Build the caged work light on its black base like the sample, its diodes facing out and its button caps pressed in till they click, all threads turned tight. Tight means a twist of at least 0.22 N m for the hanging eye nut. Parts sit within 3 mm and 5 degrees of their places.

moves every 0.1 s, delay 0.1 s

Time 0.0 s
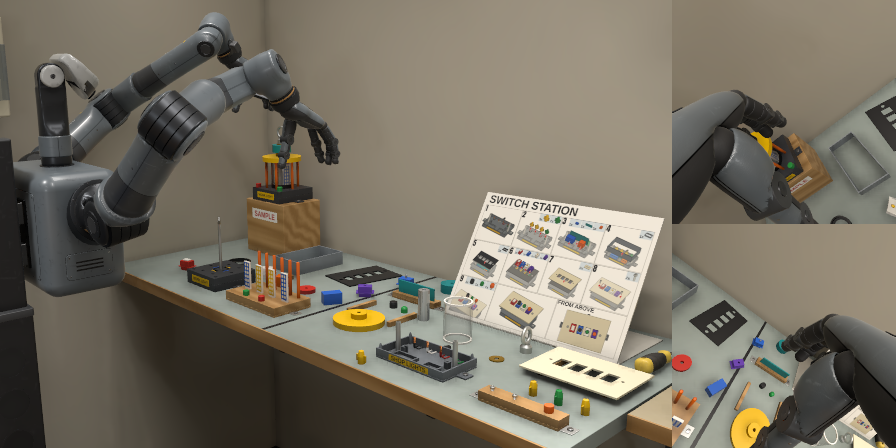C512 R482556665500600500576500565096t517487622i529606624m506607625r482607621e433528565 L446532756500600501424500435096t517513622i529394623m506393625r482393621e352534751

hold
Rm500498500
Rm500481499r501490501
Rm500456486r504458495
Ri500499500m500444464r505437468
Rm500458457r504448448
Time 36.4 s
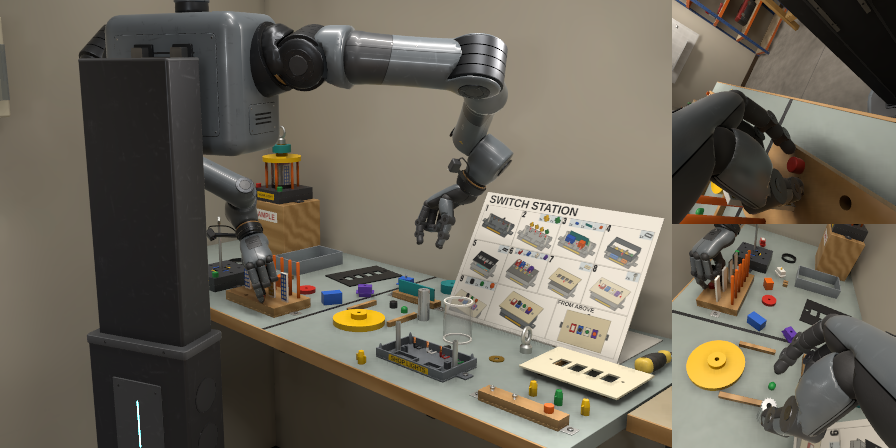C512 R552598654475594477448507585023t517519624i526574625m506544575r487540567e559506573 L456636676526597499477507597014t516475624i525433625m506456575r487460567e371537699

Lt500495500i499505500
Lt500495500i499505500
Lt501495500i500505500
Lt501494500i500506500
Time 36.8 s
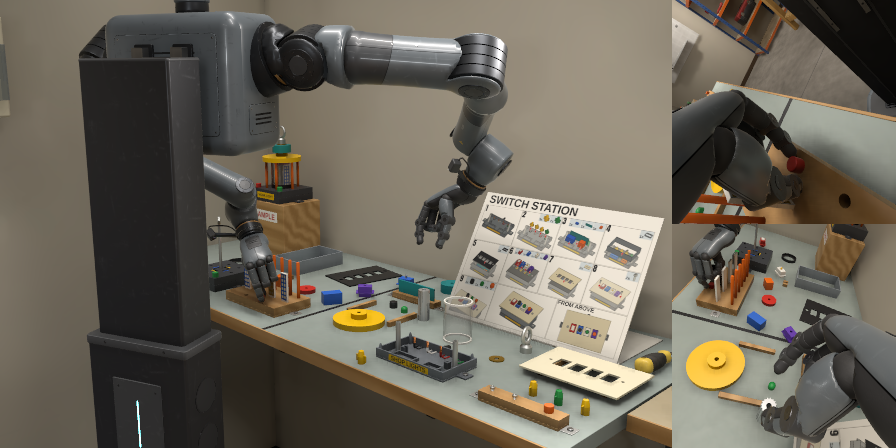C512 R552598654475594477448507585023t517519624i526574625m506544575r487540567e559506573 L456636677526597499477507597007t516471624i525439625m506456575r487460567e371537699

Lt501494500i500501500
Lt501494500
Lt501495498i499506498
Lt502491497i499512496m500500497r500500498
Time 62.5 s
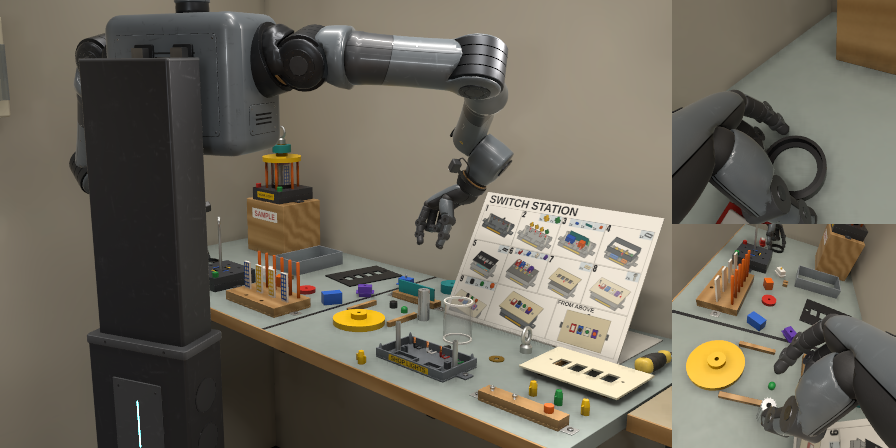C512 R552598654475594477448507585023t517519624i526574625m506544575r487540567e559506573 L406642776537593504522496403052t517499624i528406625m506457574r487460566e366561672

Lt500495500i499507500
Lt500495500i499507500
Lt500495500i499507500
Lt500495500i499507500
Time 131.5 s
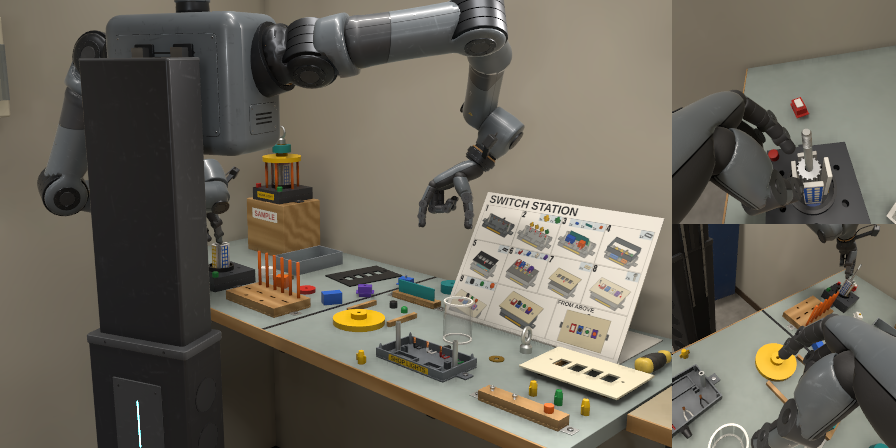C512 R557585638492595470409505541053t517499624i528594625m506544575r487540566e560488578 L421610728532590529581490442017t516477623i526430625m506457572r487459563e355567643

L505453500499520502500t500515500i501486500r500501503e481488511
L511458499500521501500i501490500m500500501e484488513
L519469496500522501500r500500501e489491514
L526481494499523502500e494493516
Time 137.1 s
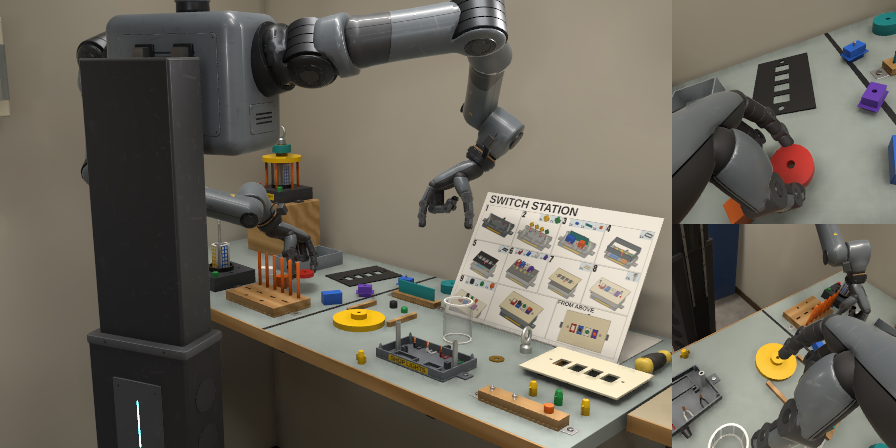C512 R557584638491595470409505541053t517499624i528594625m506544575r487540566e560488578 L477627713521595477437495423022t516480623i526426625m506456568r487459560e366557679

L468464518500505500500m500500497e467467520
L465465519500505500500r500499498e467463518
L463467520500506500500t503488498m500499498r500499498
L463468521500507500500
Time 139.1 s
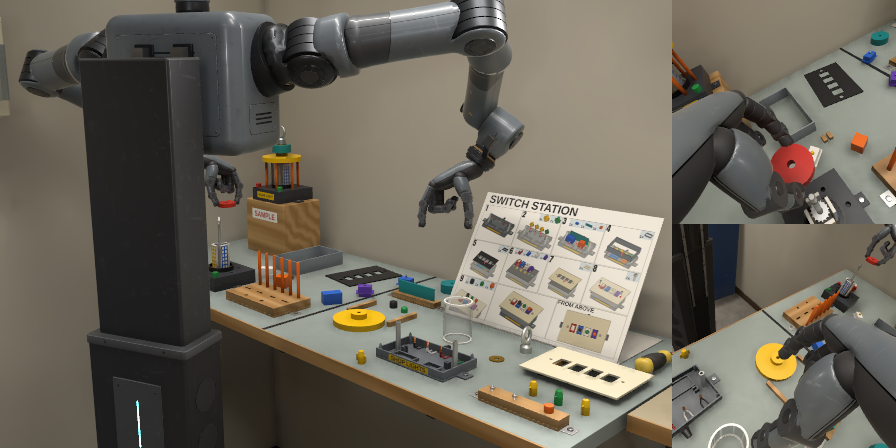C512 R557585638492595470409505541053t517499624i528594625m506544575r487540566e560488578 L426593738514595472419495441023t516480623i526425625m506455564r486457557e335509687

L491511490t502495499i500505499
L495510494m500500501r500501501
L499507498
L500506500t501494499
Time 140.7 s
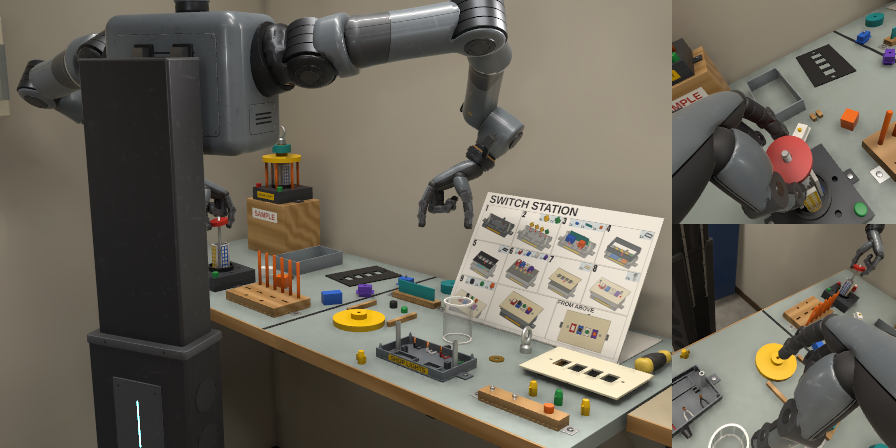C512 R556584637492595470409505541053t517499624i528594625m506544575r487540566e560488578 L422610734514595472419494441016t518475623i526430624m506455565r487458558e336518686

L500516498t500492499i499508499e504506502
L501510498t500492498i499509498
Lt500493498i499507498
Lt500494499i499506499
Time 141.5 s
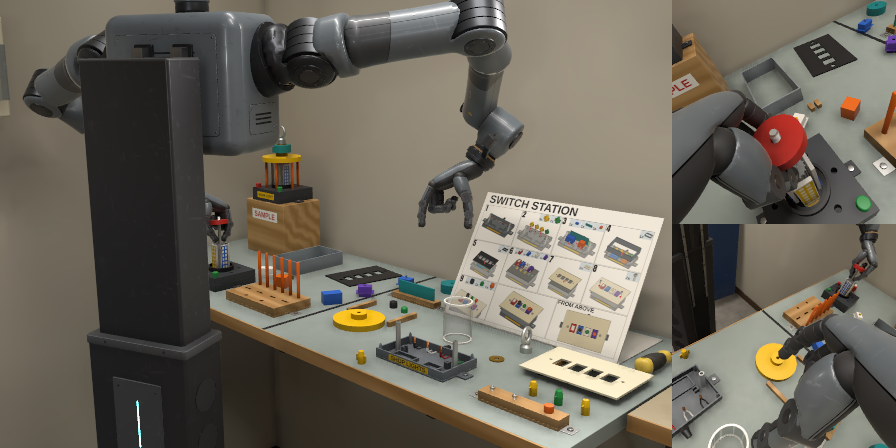C512 R556584638492595470409505541053t517499624i528594625m506544575r487540566e560488578 L422616734514595472419495441000t517464622i525442623m506455563r486457557e338520687

L498497502m500500501
Lt500500499i500501500
L499499501t500501500i500499500
Lt500502500i500498500
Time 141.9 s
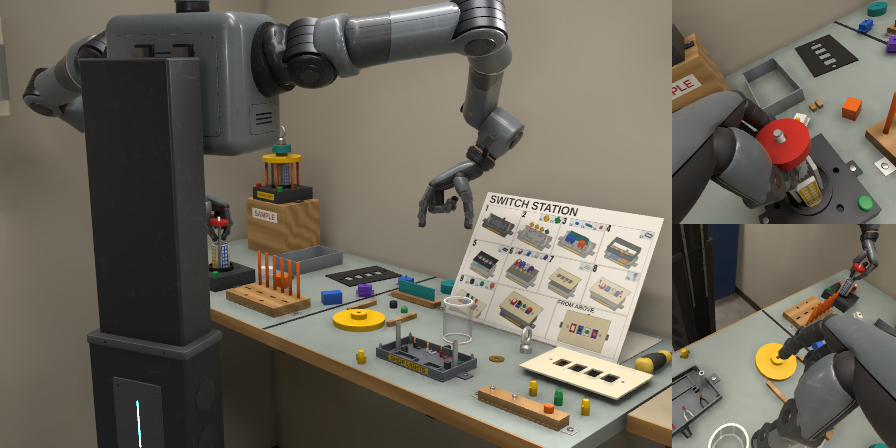C512 R557584638492595470409505541053t517499624i528594625m506544575r487540566e560488578 L422615735514595472419495441000t517463621i525442623m506455564r486457557e338520687

Lt500504501i500497500
Lt500512501i501489501m500501503r500501503
Lt500519502i502482502m500501507r500502506
Lt500523502i502478502m500501507r500503507
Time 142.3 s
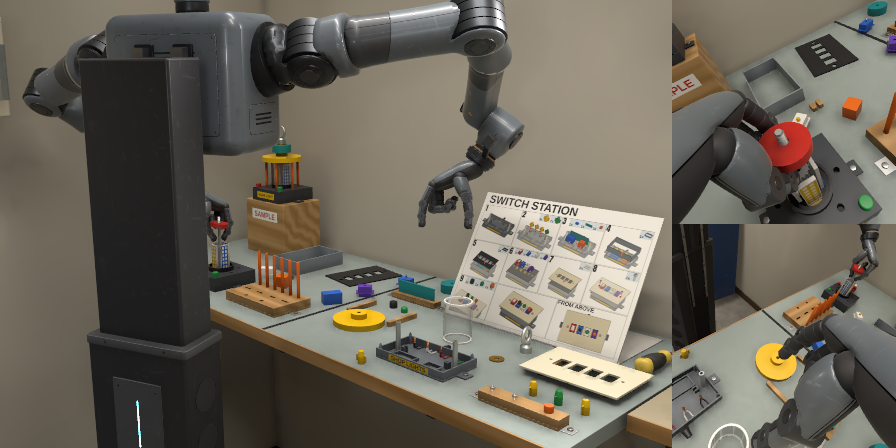C512 R556584638492595470409505541053t517499624i528594625m506544575r487540566e560488578 L422615735514595472419494441009t517471622i525435623m506456566r487458558e338520687

Lt500517501m500500506r500501506
Lt500511500m500500504
Li500497500m500500503r500500502
hold
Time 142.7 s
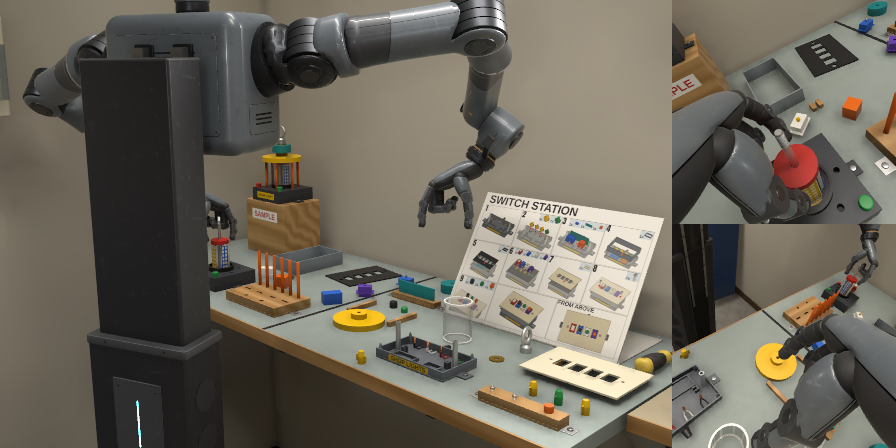C512 R557584638492595470409505541053t517499624i528594625m506544575r487540566e560488578 L422615735514595472419494441038t517491623i527416625m506457573r487459565e338520687

Li500499500r500500501
Lr500500501
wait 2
R502507498t500501500 L499492500
R504517495 L497485502501500500500
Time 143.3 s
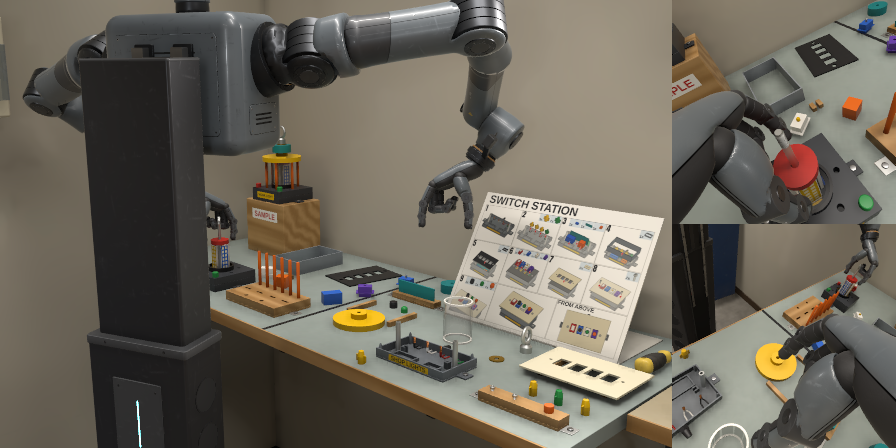C512 R557585638492595470409505541053t517499624i528594625m506544575r487540566e560488578 L422615735514595472419494441040t517493623i527415625m506457574r487460567e337519687

R508528492t500505501i500495501m500500499r500500499 L491482506503500501500
R511536490t500502500i500499500m500499500r500500501 L485481511505500503500
R511539489i500499500m500499500r500500501 L477477517508500504500
R510538489t500505500i500496500m500500499r500500499 L471473521510500505500
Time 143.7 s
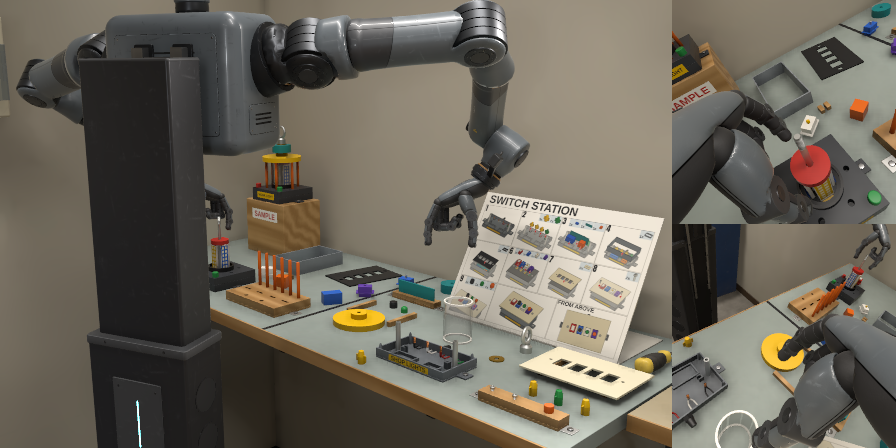C512 R560598634491595470409505541049t517502624i528591626m506543575r487540567e561496582 L417606739511597478419496441040t517493623i527415625m506457574r487460567e333511685

R509533490501500500500t500500499i500500499m500501500r500500499 L469473521510500505500
R507526492t500501500i500499500 L469475521510499505500
R505518495t500506500i500494500m500500499r500500499 L473480518509499505500
R503511497t500499500i500499500m500500501r500500501 L478484516507500504500
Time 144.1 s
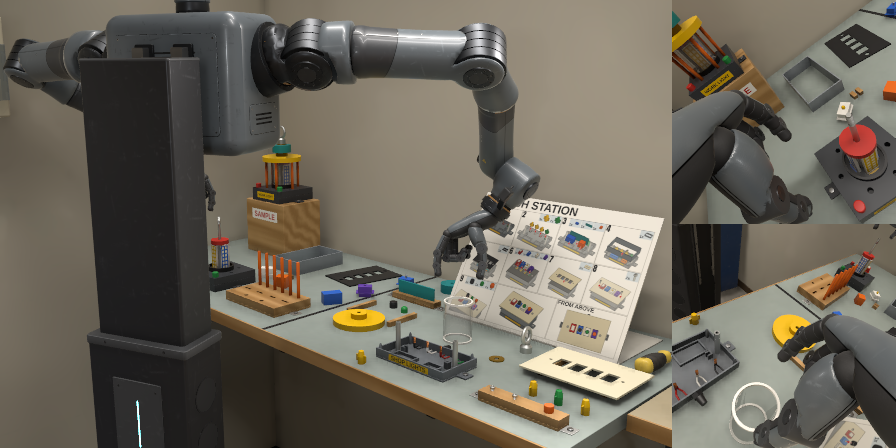C512 R564612630491595471409504542047t517504624i528590625m506544575r487540566e562504585 L403595749504600493420499440040t517493623i527415625m506457574r487460567e329500681

R502505498i500501500 L484489511505501502500
R501501500m500500501 L490493508503500501500
L495497504
L498499501
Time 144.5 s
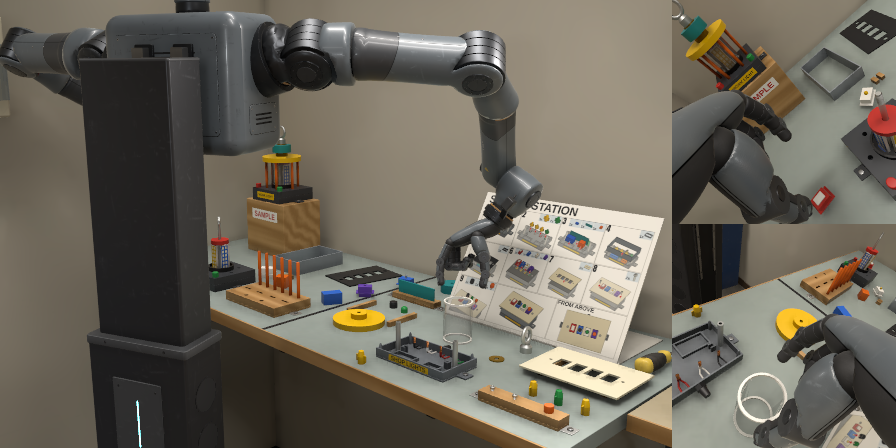C512 R565614630491595471409504542047t517503624i527590625m506544575r487540567e562505585 L397591753501600500420500440040t517493623i527415625m506457574r487460567e329497680

hold
hold
R498508498
R495516496e500506505
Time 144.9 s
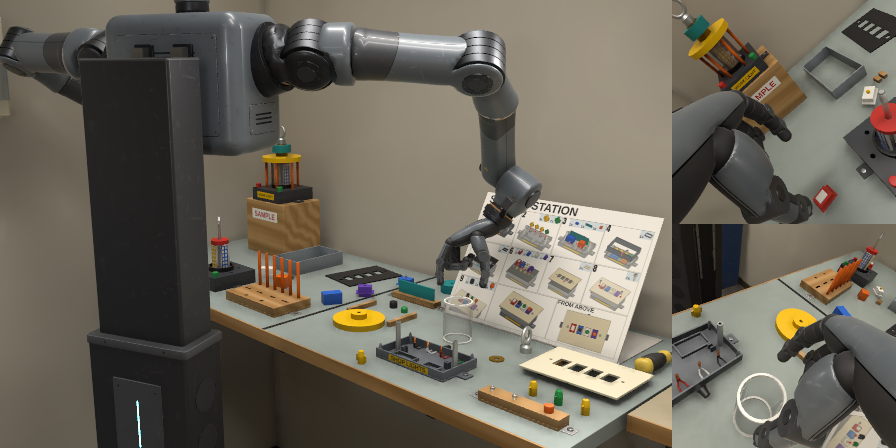C512 R565615630491595471409504542047t517503624i527590625m506544575r487540567e562505586 L396591753500600500420500440040t517493623i527415625m506457574r487460567e329497680

R495519496
R497518498
R499516498
R500512499
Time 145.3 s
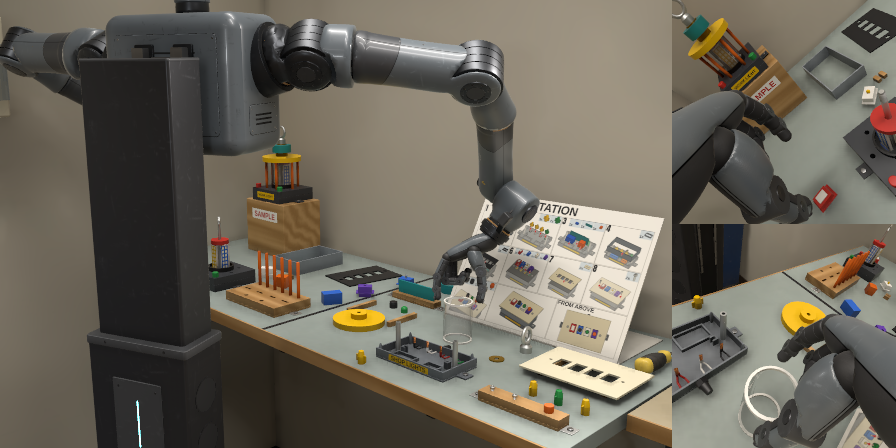C512 R563623628491595471409504542047t517503624i527590625m506544575r487540567e561510588 L396591753500600500420500440040t517493623i527415625m506457574r487460567e329497680

R500507499
hold
hold
Rt500502500i500499500
Rt500505500i500497500
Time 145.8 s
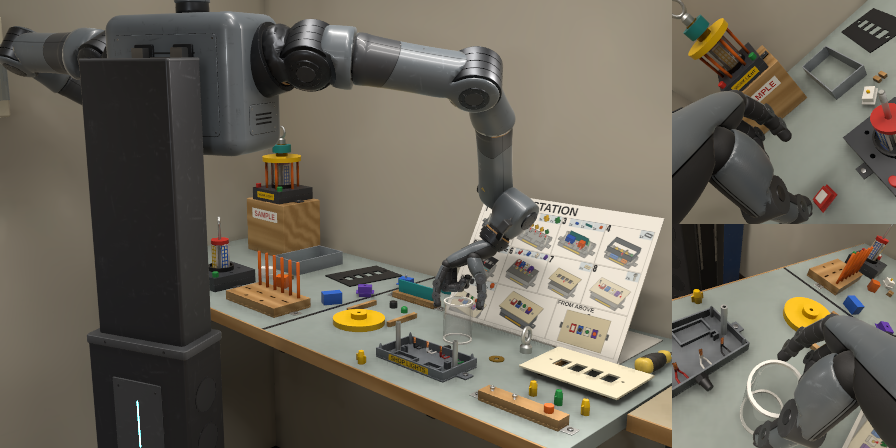C512 R563625628491595471409504542047t517503624i527590625m506544575r487540567e561511589 L396591753500600500420500440040t517493623i527415625m506457574r487460567e329497680

hold
Rt500504500i500497500
Rt500504500i500496500
hold
Rt500503500i500496500
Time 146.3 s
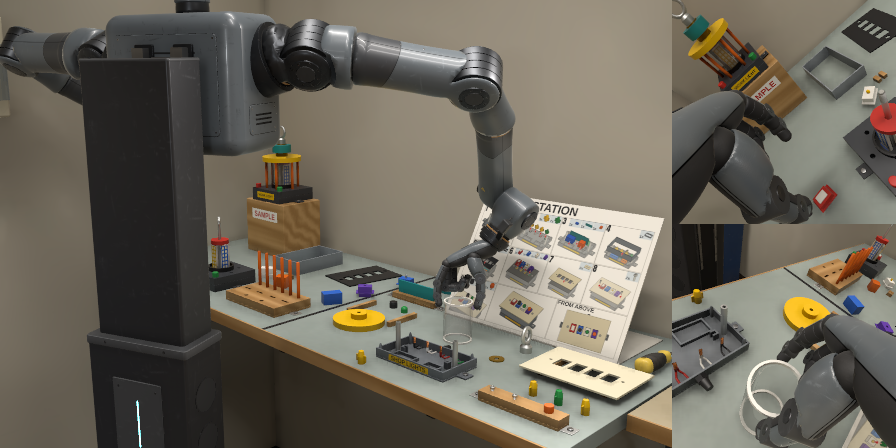C512 R563625628491595471409504542039t517509624i527585625m506544575r487540567e561511589 L396591753500600500420500440040t517493623i527415625m506457574r487460567e329497680

Rt500503500i500496500
Ri500496500
Rt499500500i500499500
Rt500504500i500495500m500500498r500500499
Rt500508500i499492499m500500497r500500497
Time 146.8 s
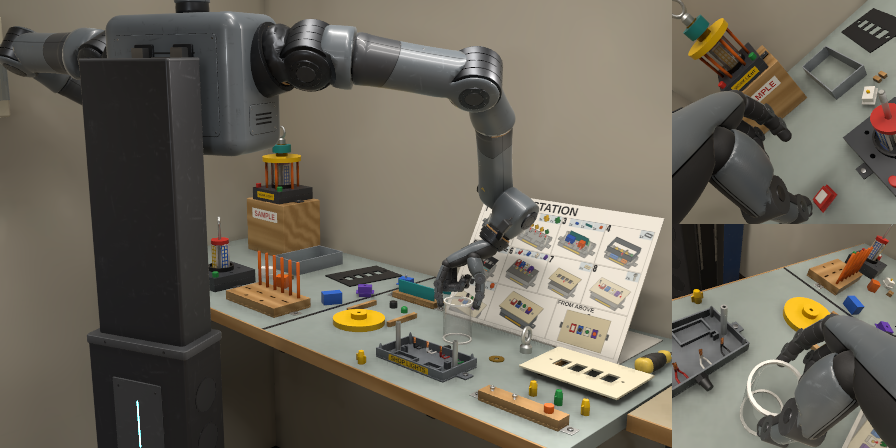C512 R563625628491595471409504542036t516510624i527582625m506544575r487540567e561511589 L396591753500600500420500440040t517493623i527415625m506457574r487460567e329497680

R500498500t501510500i499491499m500500497
R500489500t501511499i499490499m500500497r500500497
R500478501t502511499i499490499m500500497r500500497
R497470503500501500500m500500497r500500497
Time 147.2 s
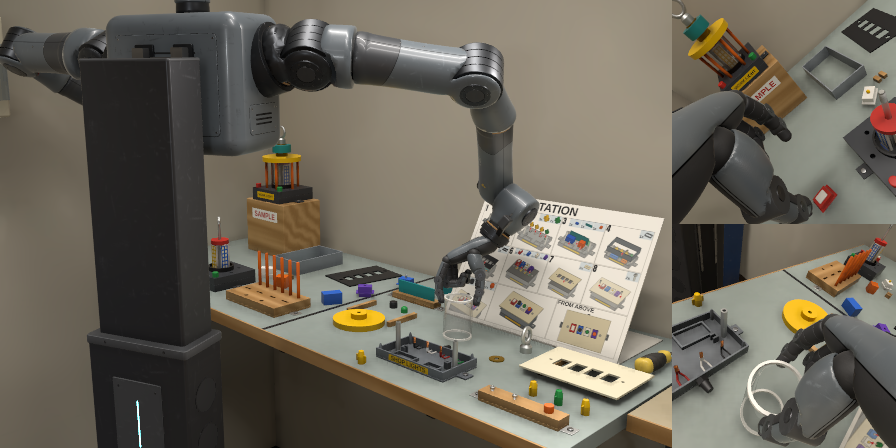C512 R563620628491595471409504542034t516512624i527581625m506544571r487540563e562508587 L396591753500600500420500440040t517493623i527415625m506457574r487460567e329497680

R492467506500502500500m500500497r500500497
R481471514500503500500
R470478523500505500500m500500497r500501497
R464482529500506501500e500489503
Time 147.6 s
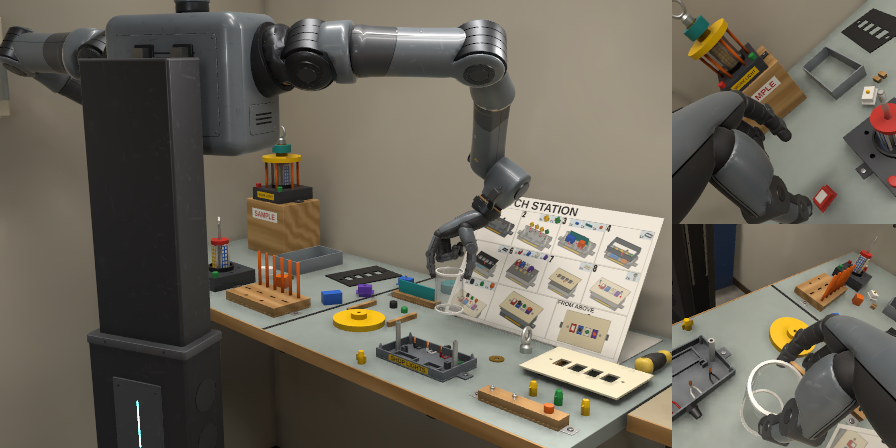C512 R555608634490595471411505546034t516512624i527581625m506544567r487541559e561499583 L396591753500600500420500440040t517493623i527415625m506457574r487460567e329497680

R461482532500507501500m500500497r500501498
R459482532500507500500
R459482531500507500500m500501498r500501499
R460482531500507501500
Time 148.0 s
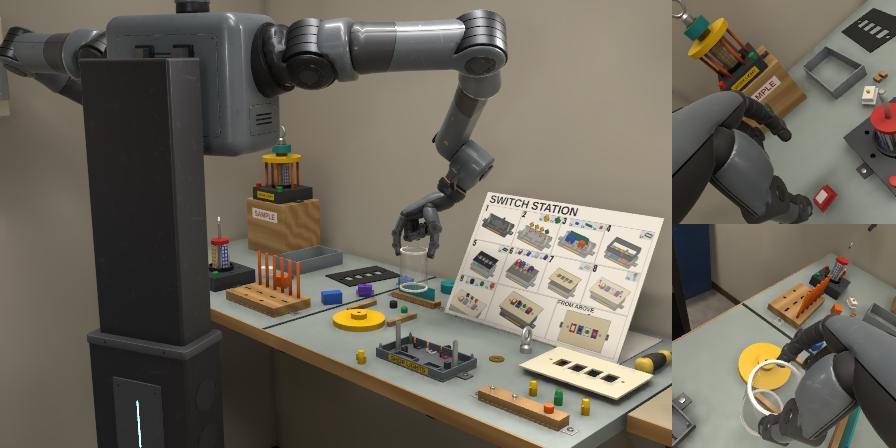C512 R537600648487595472417505555034t516512624i527581625m506544564r487542557e562496584 L396591753500600500420500440040t517493623i527415625m506457574r487460567e329497680

R460482532500507501500
R460483531500507500500
R459483532501507500500e501498516
R459483532501507500500
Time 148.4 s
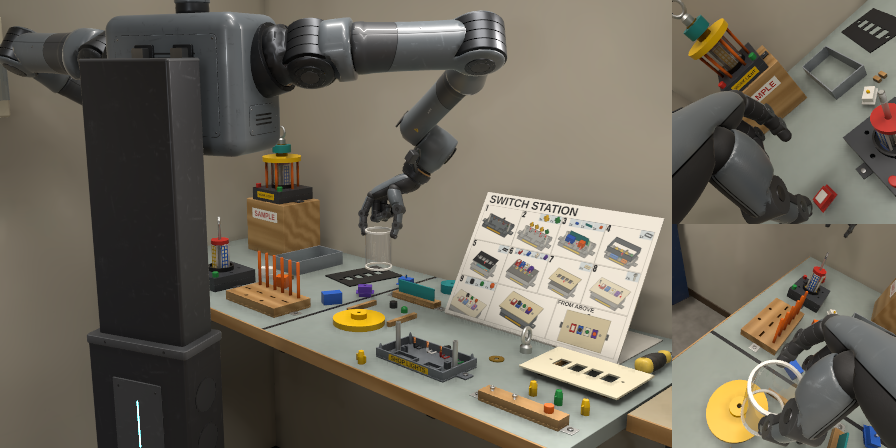C512 R519592662484595474423505563035t516512624i527581625m506545564r487542557e562496590 L396591753500600500420500440040t517493623i527415625m506457574r487460567e329497680

R459484532500507500500
R459486532500507500500
R459487532501507500500
R458488532501507501500
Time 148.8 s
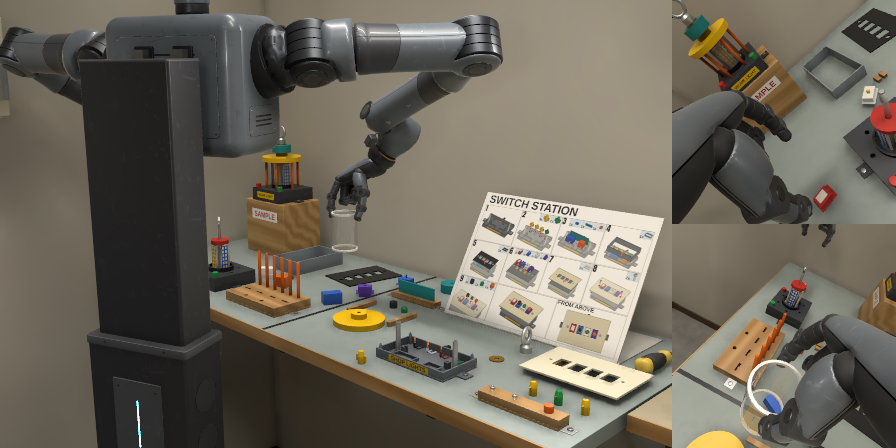C512 R501585676482595475430505571035t516512624i527581625m506545564r487542557e562498601 L396591753500600500420500440040t517493623i527415625m506457574r487460567e329497680

R458489532500508501500e496504534
R458490533500508500500
R458492533501507500500
R458494533501507500500
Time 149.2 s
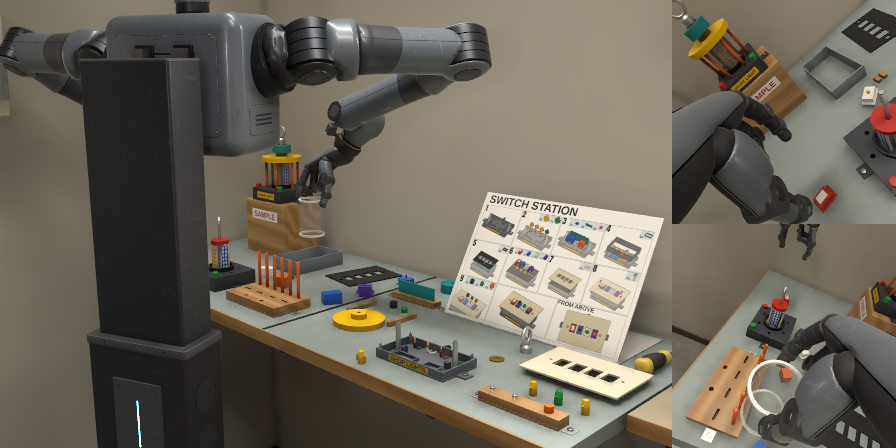C512 R482581690479595477437505578035t516512624i527581625m506545564r487542557e559501617 L396591753500600500420500440040t517493623i527415625m506457574r487460567e329497680

R458494533501508500500
R459495533501508500500
R459497533500508500500e477514538
R458497534500508500500
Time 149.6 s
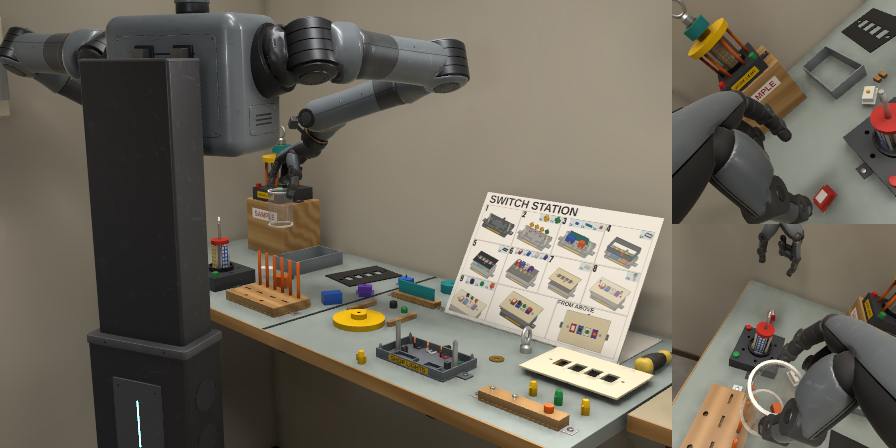C512 R463579705476595480446505584035t516512624i527581625m506545564r487542557e550507634 L396591753500600500420500440040t517493623i527415625m506457574r487460567e329497680

R457497534501507500500
R458498534501507500500t503511499i499489499r500501499
R459498534501508500500
R459498533501508500500e461510530
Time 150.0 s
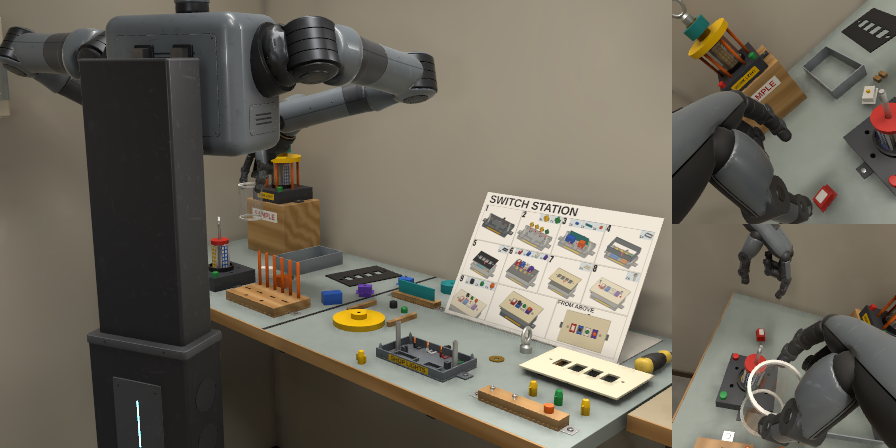C512 R443577720474595482455504589035t517512624i527581625m506545564r486543556e536514649 L396591753500600500420500440040t517493623i527415625m506457574r487460567e329497680

R461498532501508500500
R466498528501507499500
R473500523500505499500
R483508516500503500500
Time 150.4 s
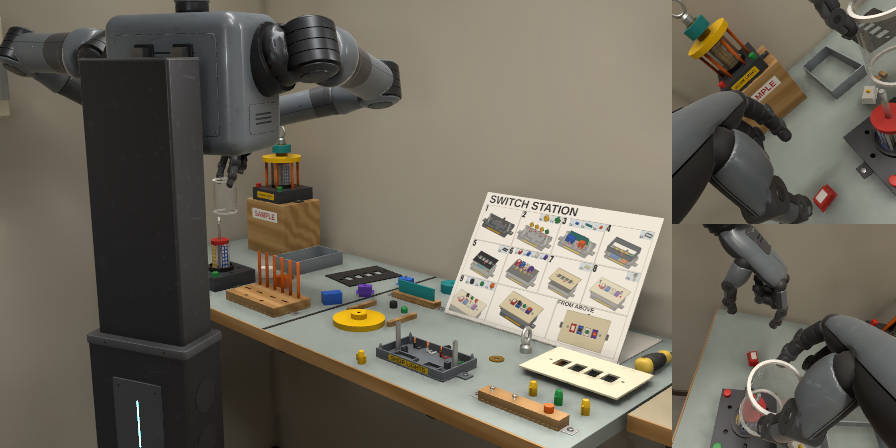C512 R427577732473595485464505593035t517512624i527581625m506545564r486543556e519516659 L396591753500600500420500440040t517493623i527415625m506457574r487460567e329497680

R492518508501502500500
R498528502
R501532500e492515498
R501527500
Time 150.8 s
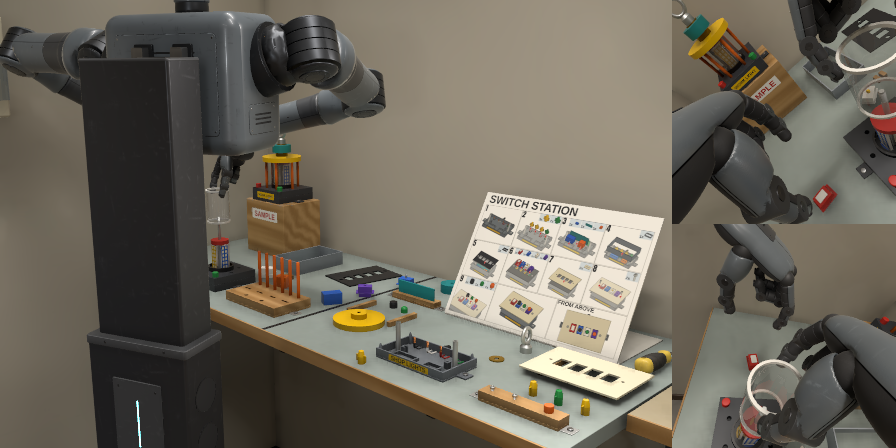C512 R425588734473595486465504594035t517512624i527581625m506545564r486543556e514522659 L396591753500600500420500440040t517493623i527415625m506457574r487460567e329497680

R500517500
R500508500
hold
R501500499
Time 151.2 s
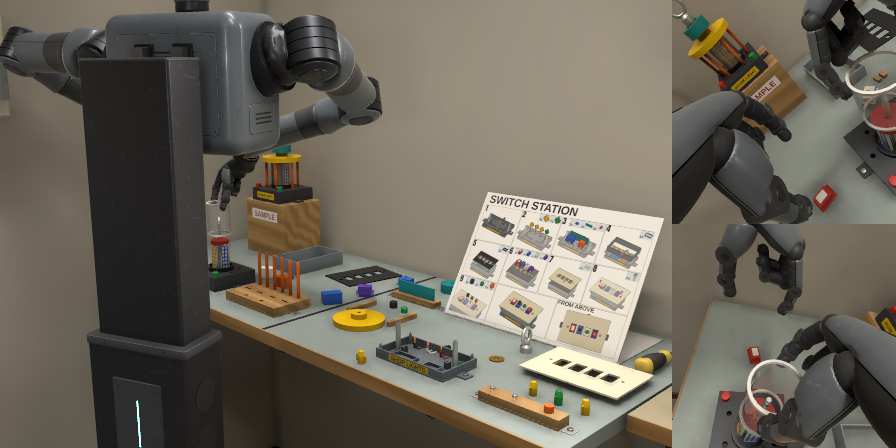C512 R425592734473595486465504594035t517512624i527581625m506545564r486543556e512524659 L396591753501600500420500440040t517493623i527415625m506457574r487460567e329497680

R501500499
hold
hold
R500506500
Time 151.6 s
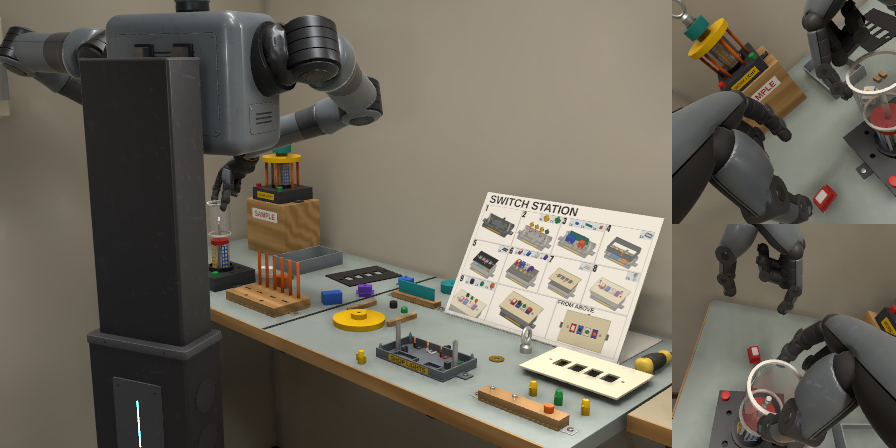C512 R425592734473595486465504594035t517512624i527581625m506545564r486543556e513524659 L396591753500600500420500440040t517493623i527415625m506457574r487460567e329497680

R500513499499500501500
R500520499
R500524500
R500528500
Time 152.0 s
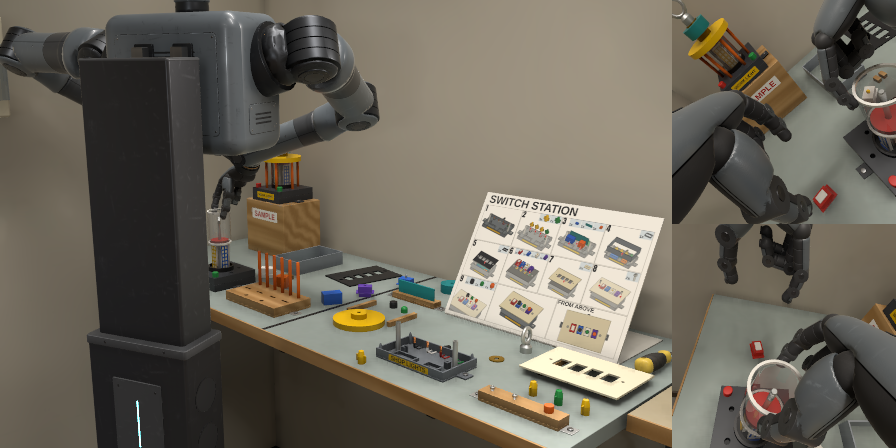C512 R425600734472595485465505594035t517512624i527581625m506545564r486543556e510528658 L396591753500600500420500440040t517493623i527415625m506457574r487460567e329497680

R500529499
R500523499
R500514500e494505499
R500507500e497501501
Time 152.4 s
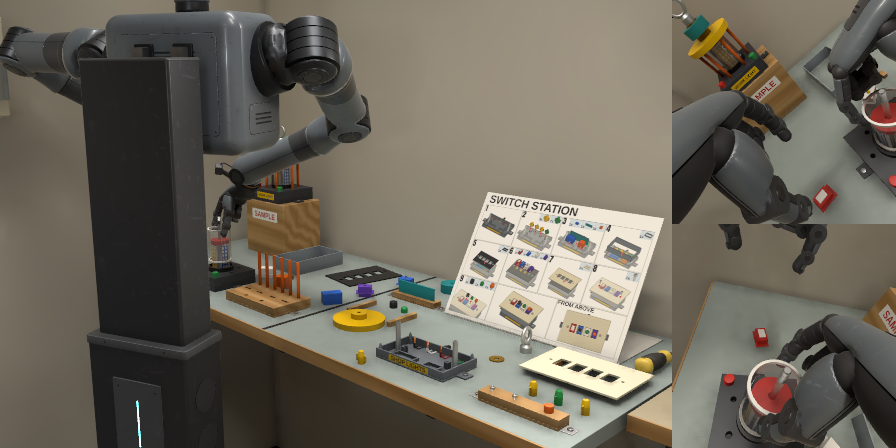C512 R425611734472595485465505594035t517512624i527581625m506545564r486543556e506533656 L396591753500600500420500440040t517493623i527415625m506457574r487460567e329497680

hold
Rt501511499
R501499500
hold
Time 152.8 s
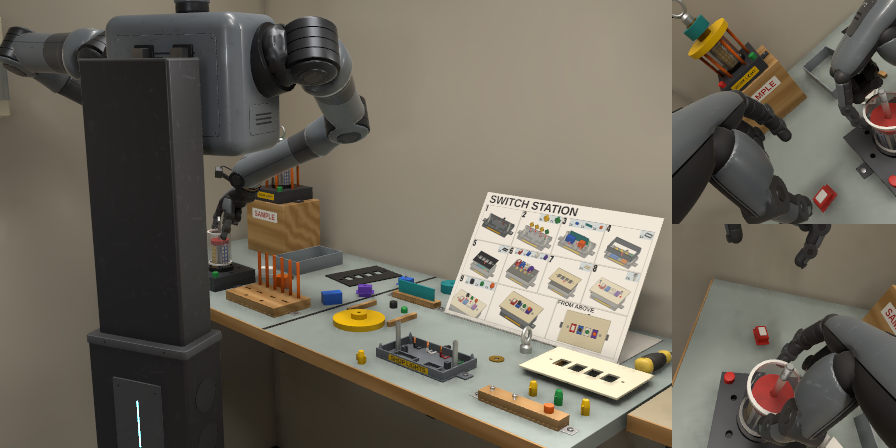C512 R425611734472595485465505594035t517512623i527581625m506545564r486543556e506533657 L396591753500600500420500440040t517493623i527415625m506457574r487460567e329497680

hold
R501501500499500501500
R503502501499500503500
R503502502499500503500
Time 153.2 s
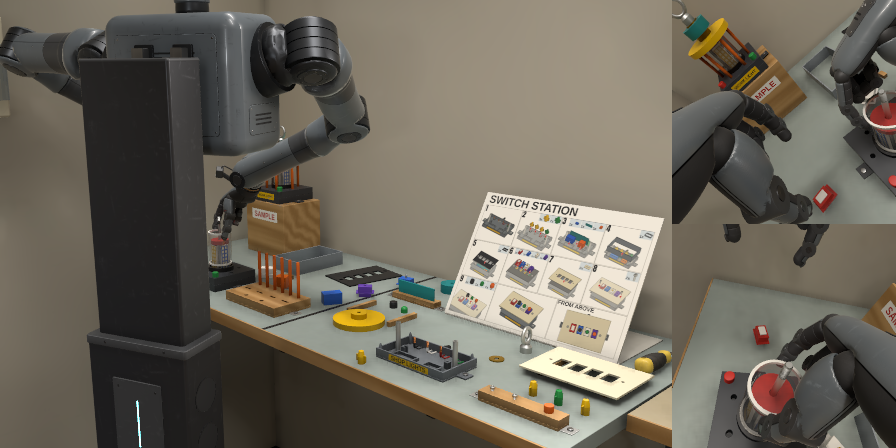C512 R425612734470594484465505594035t517512623i527581625m506545564r486543556e506533657 L396591753501600500420500440040t517493623i527415625m506457574r487460567e329497680

R502502501498500503500
R500502500
R500502500
R500501500501500499500
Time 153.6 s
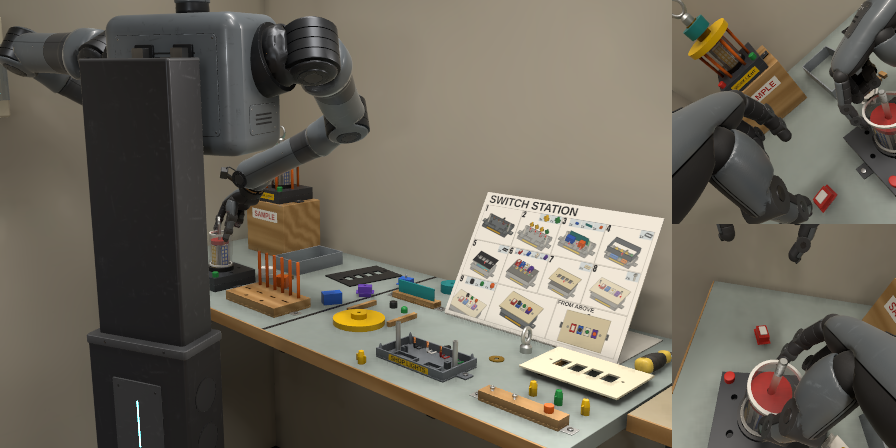C512 R426613734468593483465505594035t517512623i527581625m506545564r486543556e505533657 L396591753500600500420500440040t517493623i527415625m506457574r487460567e329497680

hold
R500500499501500499500
R500500499501500498500
R499501499
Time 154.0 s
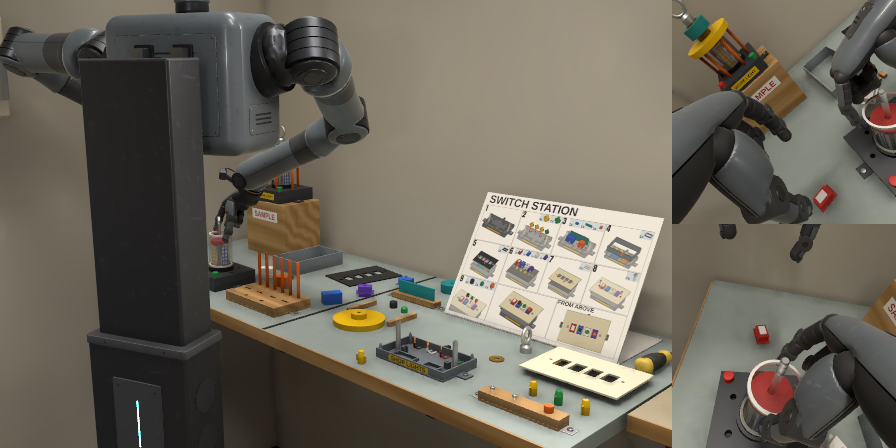C512 R426613734470594484465505594035t517512623i527581625m506545564r486543556e505534656 L396591753500600500420500440040t517493623i527415625m506457574r487460567e329497680

R498501499501500498500
R498502499
R498502499501500499500
hold
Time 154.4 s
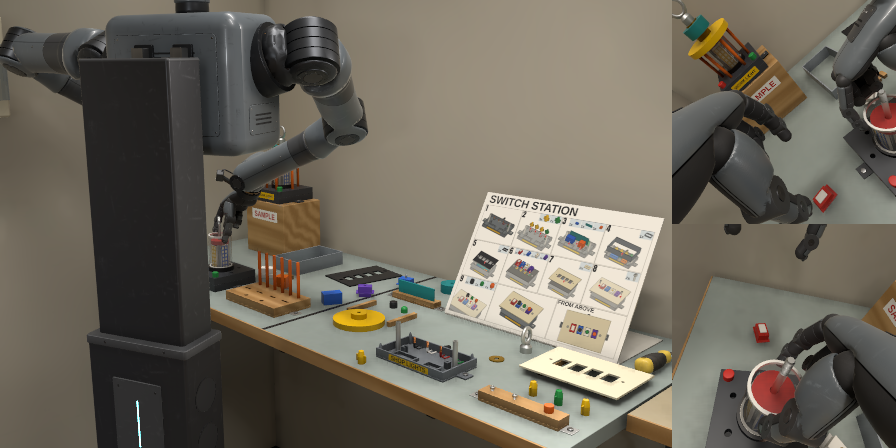C512 R425614734472595485465504594035t517512623i527581625m506545564r486543556e504534656 L396591753501600500420500440040t517493623i527415625m506457574r487460567e329497680

R500500499500500499500
hold
hold
hold
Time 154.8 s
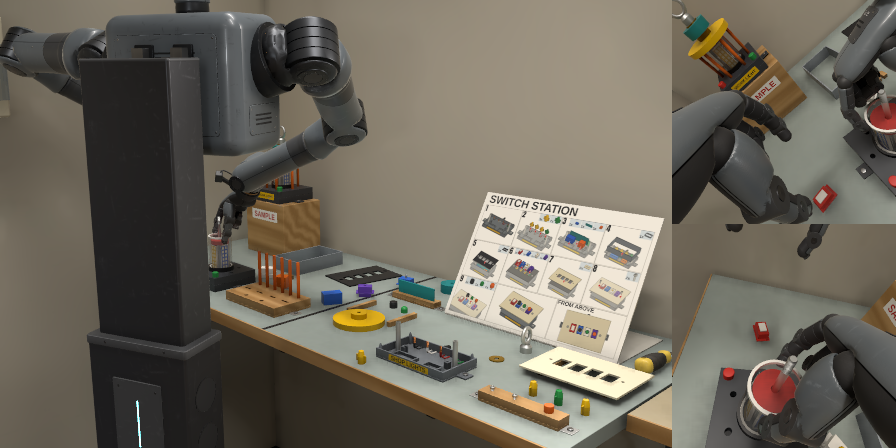C512 R425614734473595485466505594035t517512623i527581625m506545564r486543556e504534656 L396591753500600500420500440040t517493623i527415625m506457574r487460567e329497680

Lt500502501i500496501m500500505
Lt500508501i501489501m500495522
Lt500515500i501485500m500472543
Lt500517498i501486498m500448543
Li501490497m500447526
